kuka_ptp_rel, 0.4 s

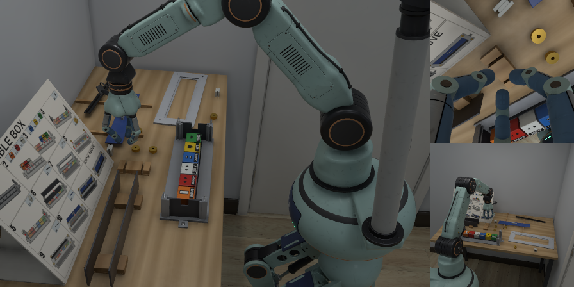R joints 8 29 87 2 55 149, 524 -75 904, -1 1 -100, -93 -37 1, 21, tips 0 -19 146, 15 9 146, -16 10 146. Torso joints 215. Base. Camera 281 896 1620, -1 -80 -59, -100 -3 6

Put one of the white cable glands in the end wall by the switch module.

PTP_REL {A1 3.56, A2 10.07, A3 -12.61, A4 0.66, A5 2.57, A6 12.31}
GRIP(21.0)
